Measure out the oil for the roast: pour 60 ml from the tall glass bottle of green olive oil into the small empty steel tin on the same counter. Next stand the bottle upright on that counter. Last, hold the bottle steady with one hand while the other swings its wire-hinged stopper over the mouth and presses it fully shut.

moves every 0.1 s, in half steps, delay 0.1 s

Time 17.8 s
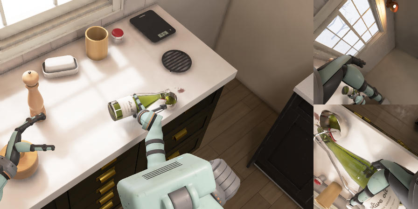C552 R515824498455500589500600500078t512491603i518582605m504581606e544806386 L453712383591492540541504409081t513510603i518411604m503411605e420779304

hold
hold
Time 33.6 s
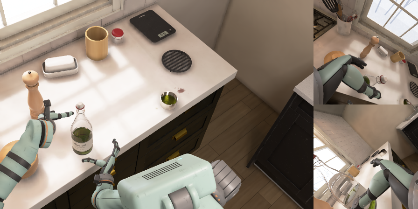C552 R481815434434497575575502566081t512469589i518610590m503610591e564811385 L452762433560542568576444468075t512505604i518417605m504417605e417749329

hold
hold
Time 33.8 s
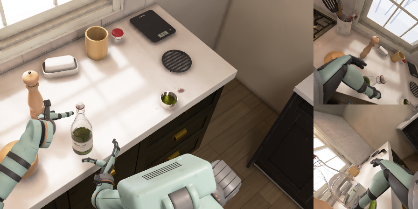C552 R481815434434497575575502566081t512469589i518610590m503610591e564811385 L452762433560542568576444468075t512505604i518417605m504417605e417749329

hold
hold
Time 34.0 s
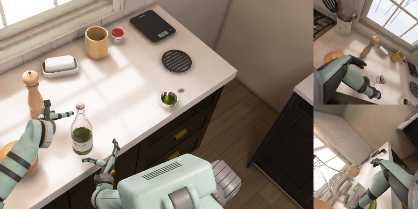C552 R481815434434497575575502566081t512469589i518610590m503610591e564811385 L452762433560542568576444468075t512505604i518417605m504417605e417749329

hold
hold
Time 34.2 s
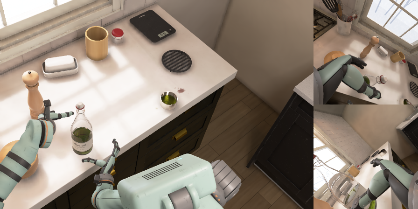C552 R481815434434497575575502566081t512469589i518610590m503610591e564811385 L452762433560542568576444468075t512505604i518417605m504417605e417749329

hold
hold
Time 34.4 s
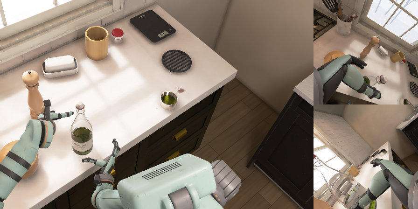C552 R481815434434497575575502566081t512469589i518610590m503610591e564811385 L452762433560542568576444468075t512505604i518417605m504417605e417749329

done
